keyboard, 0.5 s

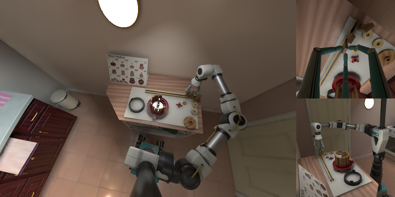R 389 821 476, 0 100 0, -17 -1 -99, 23, tips 0 -18 199, 15 9 199, -15 9 199. Base. Camera 946, 0 90 44, 100 1 0

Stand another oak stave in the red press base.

> x23 thumb 0 17 -6 index -17 -12 -8 middle 17 -11 -8
